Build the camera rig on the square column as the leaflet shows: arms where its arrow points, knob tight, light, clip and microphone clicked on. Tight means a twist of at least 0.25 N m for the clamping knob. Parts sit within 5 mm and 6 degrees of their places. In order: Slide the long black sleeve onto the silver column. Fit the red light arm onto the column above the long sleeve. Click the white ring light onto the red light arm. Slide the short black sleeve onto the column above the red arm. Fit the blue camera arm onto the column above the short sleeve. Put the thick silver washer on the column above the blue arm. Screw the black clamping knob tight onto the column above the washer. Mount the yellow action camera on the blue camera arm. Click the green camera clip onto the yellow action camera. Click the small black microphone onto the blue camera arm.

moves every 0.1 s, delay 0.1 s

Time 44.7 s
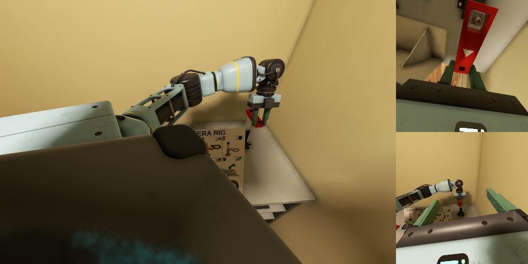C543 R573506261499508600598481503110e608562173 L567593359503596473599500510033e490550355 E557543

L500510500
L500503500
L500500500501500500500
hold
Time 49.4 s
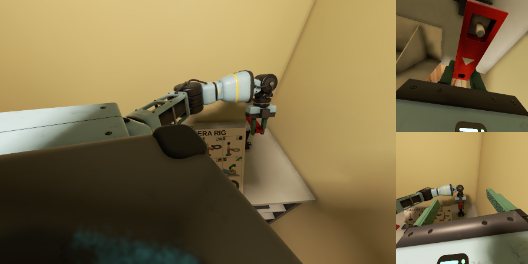C543 R573506261499508600598480503110e608562173 L568604359505594465599498510033e491556355 E557543

L501504501
L501502501500501499500
hold
hold
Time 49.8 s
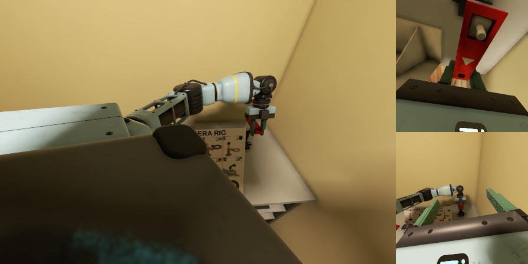C543 R573506261499508600598480503110e608562173 L567605359506594465600498509033e491557355 E557543

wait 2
L501501501
L500503501
L500504500
L500505500
L500505500
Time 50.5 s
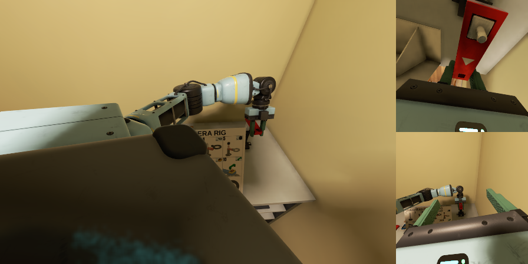C543 R573506261499508600598480503110e608562173 L567606359506593465600497509033e490557354 E557543

L500505501
L500505501
L500506501
L500506500
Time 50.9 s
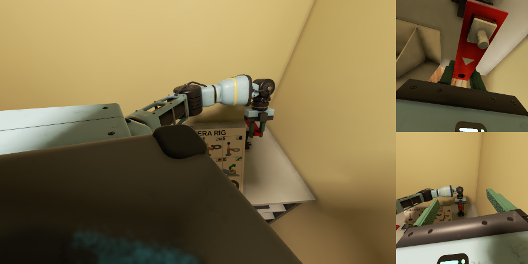C543 R573506261499508600598480503110e608562173 L567608359506593465600497509033e490558354 E557543

L500506500
L500505500
L500505501
L501505501
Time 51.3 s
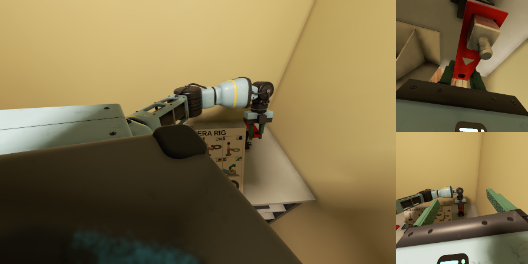C543 R573506261499508600598480503110e608562173 L567611359506593465600497509033e490559354 E557543

L501506500
L500506500
L500506500
L500505500
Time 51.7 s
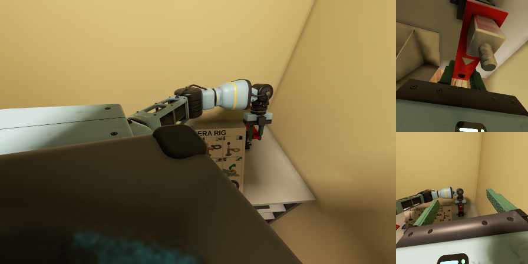C543 R573506261499508600598480503110e608562173 L567614359506593465600497509033e490561354 E557543

L501505500
L501505500
L501505500
L501505500
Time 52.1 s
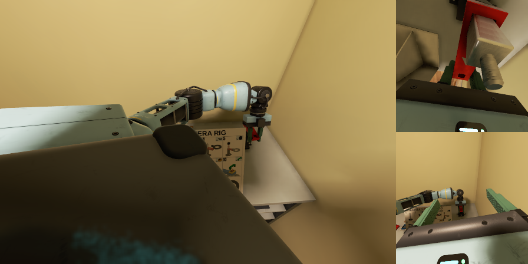C543 R573506261499508600598480503110e608562173 L567616359506593465600498509033e491561353 E557543

L501507500
L501506500
R500500500 L501504500
L500499500
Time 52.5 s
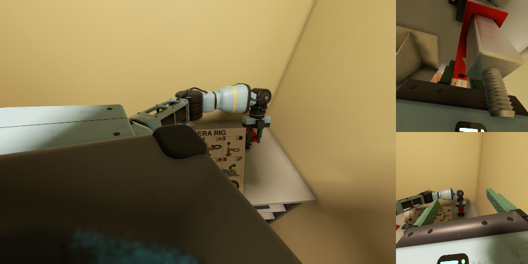C543 R573506261499508600598480503110e608562173 L567618359505594465600498509033e491562353 E557543

hold
L500497501500500500500
hold
hold
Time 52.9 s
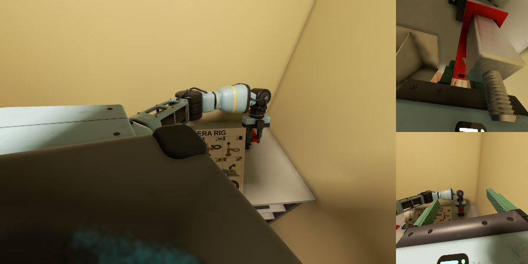C543 R573506261499508600598480503110e608562173 L567618359506593464600498509033e491562353 E557543

hold
L500502501
L500504501501501501500
L500506501
L500506500500501501500
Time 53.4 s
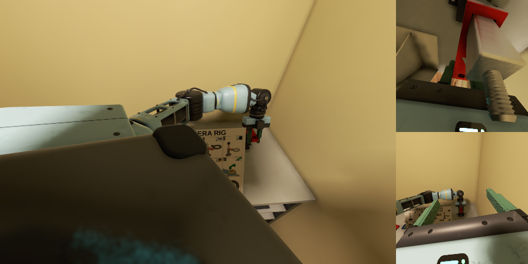C543 R573506261499508600598480503110e608562173 L567619359505594465600498509033e491562353 E557543

hold
L500502500500500501516
hold
hold
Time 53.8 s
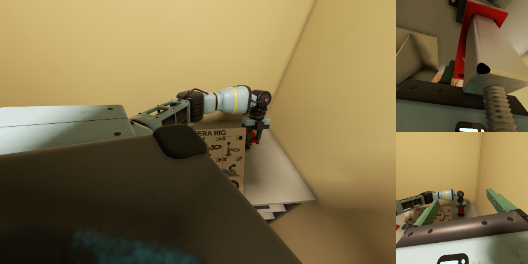C543 R573506261499508600598480503110e608562173 L567620359504594465600499509035e492563352 E557543

L499500501500501500500
hold
L500500500
hold
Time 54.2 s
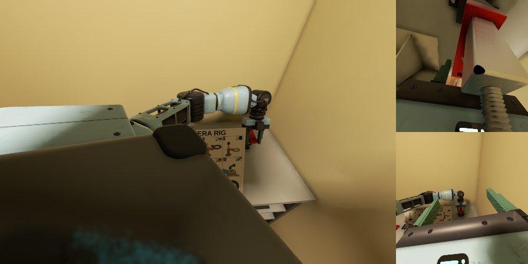C543 R573506261499508600598480503110e608562173 L567620359503594465600500508049e492563352 E557543

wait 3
Le500493502
Le500487503
Le500486503
Le501487502
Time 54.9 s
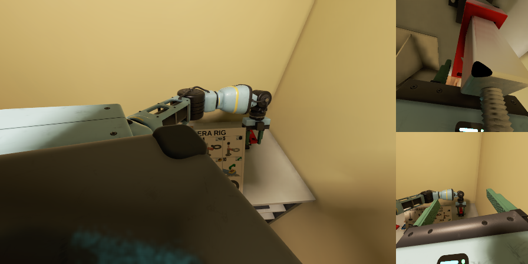C543 R573506261499508600598480503110e608562173 L567620359503594465600500508049e492560353 E557543

Le501488501
L500500500
Le501495500
hold
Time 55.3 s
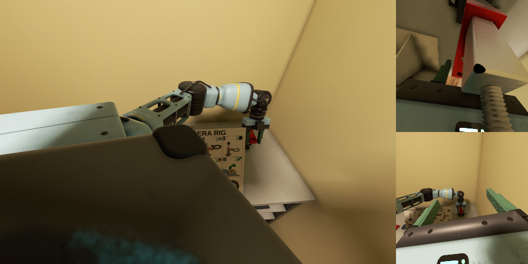C543 R573506261499508600598480503110e608562173 L567620359503594465600499508049e493556354 E557543

hold
hold
L500492501501500498500
L499482502502500496500
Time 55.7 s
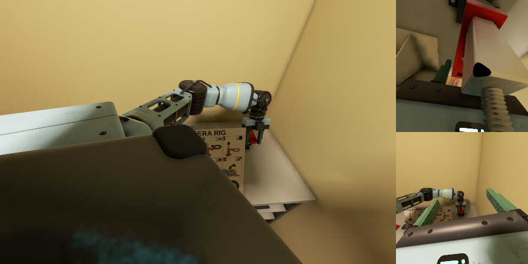C543 R573506261499508600598481503110e608562173 L567620359503594465600499508049e492554354 E557543

L496470505505500495500
L490465508507500494497
L473478513509499496500
L454498519510499500500
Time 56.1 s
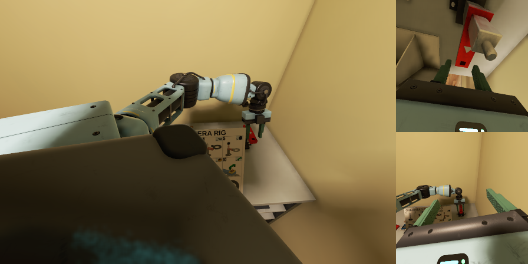C543 R573506261499508600598480503110e608562173 L565609361510595472599492508046e485549357 E557543

L445509521510500502500
L442512522510500502500
L442512522510500503500
L441513522511500503500
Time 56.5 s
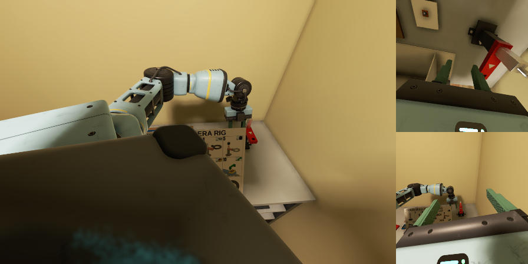C543 R573506261498508600598480503110e608562173 L544610369510599487599491507046e463547362 E557543

L442513522511499503500
L442513522511499503500
L443512522511500503500
L441512522511500503500
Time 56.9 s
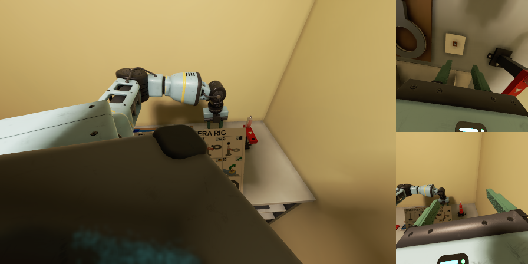C543 R573506261499508600598480503110e608562173 L518616379506600504600494507046e441547360 E557543

L441512521510499503500
L443512521510499503500
L445511521510500503500
L449510520510500502500
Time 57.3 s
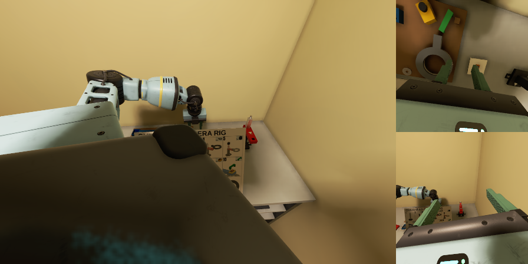C543 R573506261499508600598480503110e608562173 L493621389501598519600497507046e422547353 E557543

L461508515508500502500
Re500499500 L475505509505500502500e485501490
L489502504
hold
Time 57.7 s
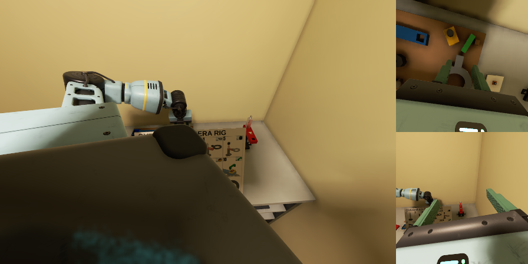C543 R573506261499508600598480503110e608562173 L476625395499595531600499507046e411546347 E557543

hold
hold
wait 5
L501500500
hold
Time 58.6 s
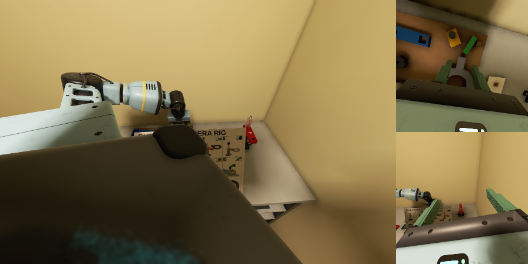C543 R573506261499508600598480503110e608562173 L475625396498595531600500507046e410546346 E557543

hold
hold
L500506500
L500515501
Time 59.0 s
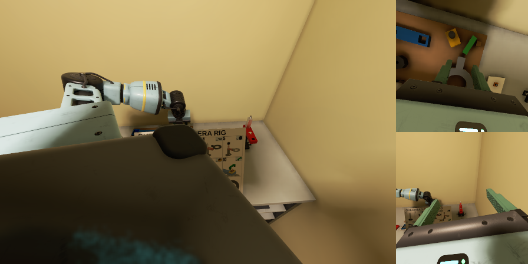C543 R573506261499508600598480503110e608562173 L475625396498595531600500507046e411546347 E557543

L500524501
L500529500
L500526500
L500520500
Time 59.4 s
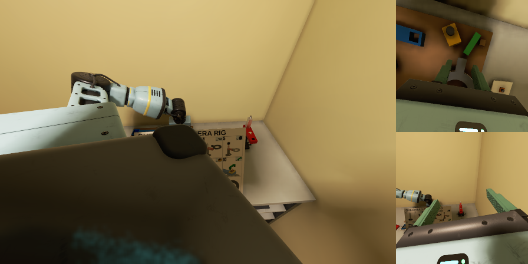C543 R573506261499508600598480503110e608562173 L475636396498595531600500507046e414547349 E557543

L500513500
L500508500
hold
L500501500
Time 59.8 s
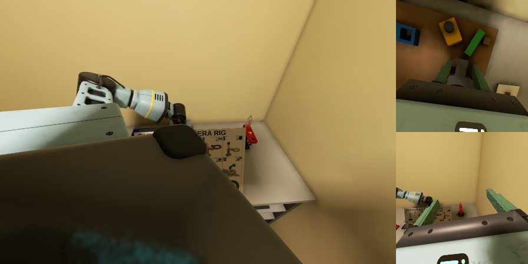C543 R573506261499508600598480503110e608562173 L475641396498595531600500507046e417548350 E557543

L500500500501500500460
L500500500501500500460
L500500500500500500460
L500500500500500500471
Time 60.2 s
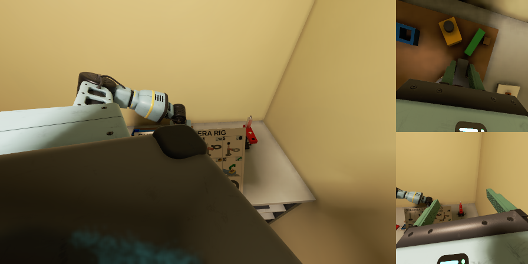C543 R573506261499508600598480503110e608562173 L475641396498595532600499507023e417548350 E557543

hold
hold
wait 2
L500491500
L501481500
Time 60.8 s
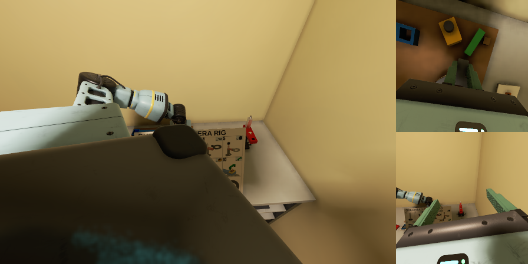C543 R573506261499508600598480503110e608562173 L475641396498595532600500507023e417548350 E557543

L509469499
L519461497
L535462496
L548466495500500500500
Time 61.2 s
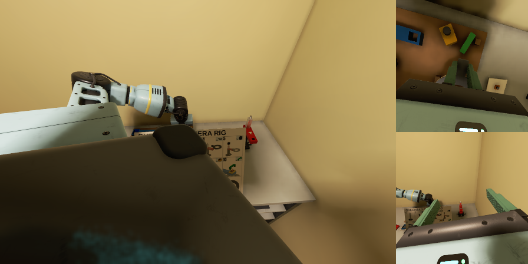C543 R573506261499508600598480503110e608562173 L481627395499595532600499507023e416546350 E557543

L555468494501500500500
L553469494
L553468494e542494516
L554468494501500500500
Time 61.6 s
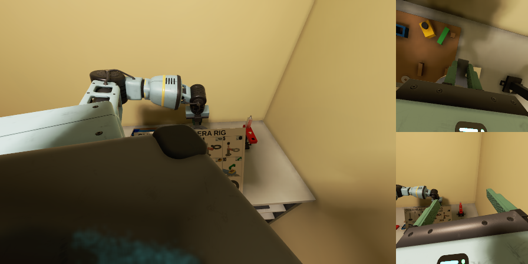C543 R573506261499508600598481503110e608562173 L501614393499594533600499507023e428547356 E557543

L554468494
L554469493
L555468494501500500500
L553469494
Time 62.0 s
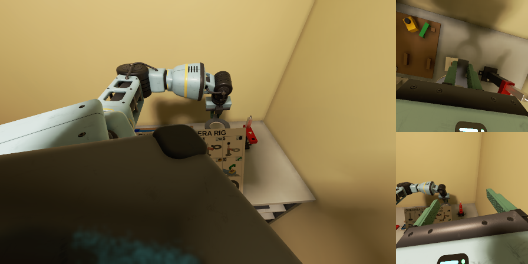C543 R573506261499508600598480503110e608562173 L524600390498594534600499507023e448543361 E557543

L554468493e552485498
L553468493501500500500
L555469492
L553475489501500499500
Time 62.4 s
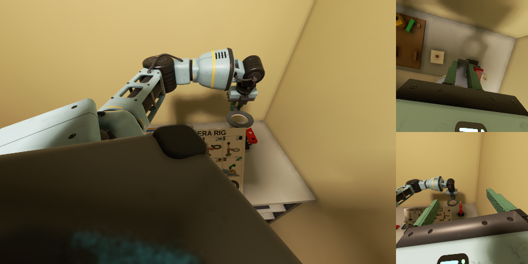C543 R573506261499508600598480503110e608562173 L547587387498594535600500507023e471537360 E557543

L545494478
L534515466502501500500
L517534461
L503544461
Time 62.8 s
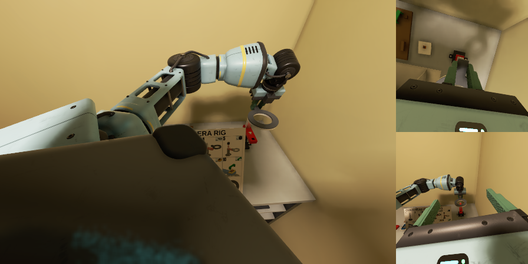C543 R573506261499508600598481503110e608562173 L567583378498593536600499507023e490536355 E557543

L496546464e500517501
L495542469e501515500
L497532478
L499521489
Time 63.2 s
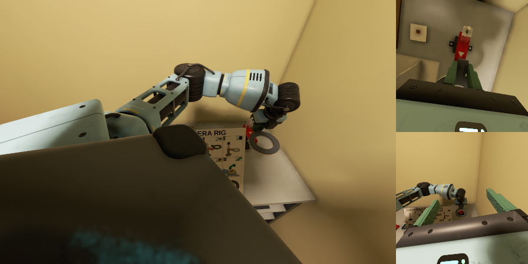C543 R573506261499508600598480503110e608562173 L567602362499593537600499506023e492543355 E557543

L500510497
hold
hold
hold
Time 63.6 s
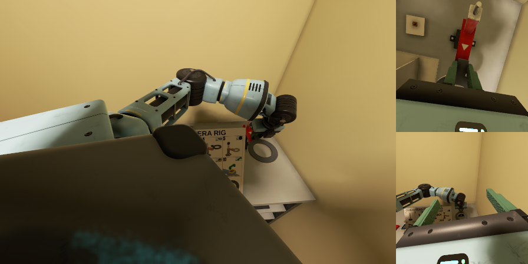C543 R573506261499508600598480503110e608562173 L567608359499593537600499506023e492546355 E557543

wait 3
L499501500
L499503500
L499505500499499500500
L500505501
L500505500
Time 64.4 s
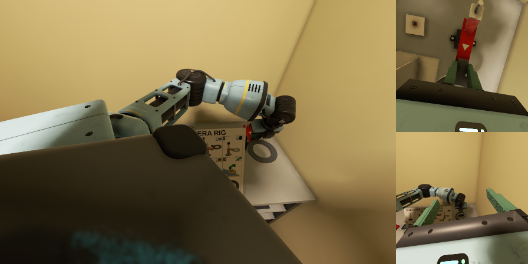C543 R573506261499508600598480503110e608562173 L567609359498593536600499507023e492547355 E557543

L500505500
hold
L500501500
L500500500
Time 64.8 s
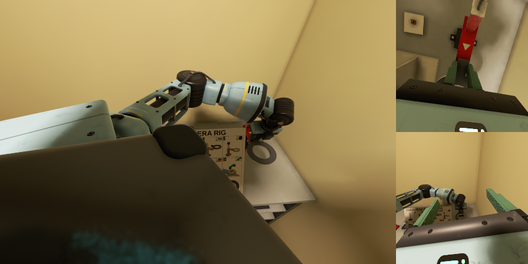C543 R573506261499508600598480503110e608562173 L567611359498593536600499507023e492548355 E557543

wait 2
L500503500
L500506501
L500508501
L500511501
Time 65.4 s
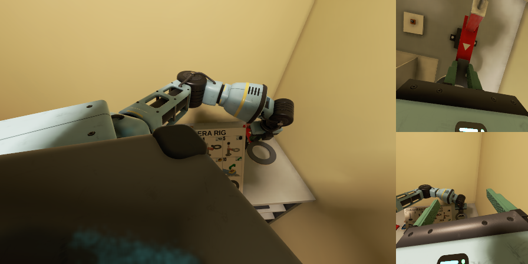C543 R573506261499508600598480503110e608562173 L567612360498593537600499507023e493548355 E557543

L500514501
L500516501
hold
L499516501
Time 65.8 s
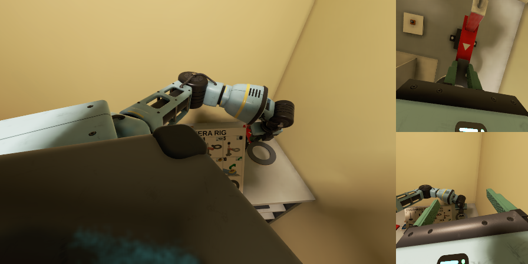C543 R574506261499508600598480503110e609562174 L567612360498592538600499508023e494549355 E557543

L499516501497501500500
hold
hold
hold
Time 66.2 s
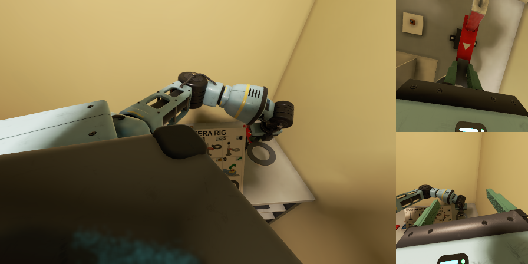C543 R574507261499508600598480503110e609562173 L567613360498592538600499507023e494549355 E557543

L500510501
L500506501
L500502501
L500499501
L500499501
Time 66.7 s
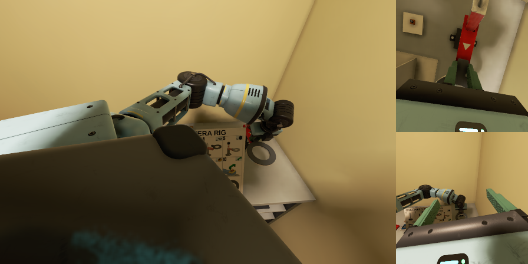C543 R573506261499508600598481503110e608562173 L567612360498593537600499507022e493548355 E557543

L500499501500500500517
hold
hold
hold
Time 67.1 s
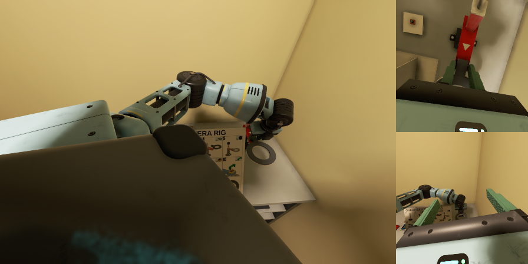C543 R573506261499508600598480503110e608562173 L567612360498593536600499507039e492548355 E557543

hold
hold
L500501499
hold
L500502499
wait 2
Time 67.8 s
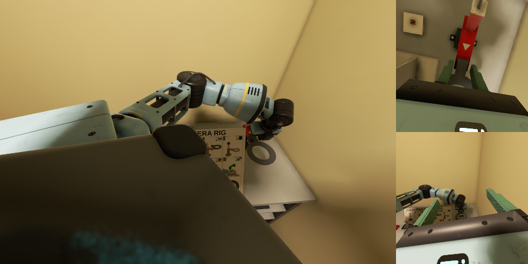C543 R573506261499508600598480503110e608562173 L567612359498593536600499507039e492548354 E557543

hold
L500492499
L500482497
L501470496
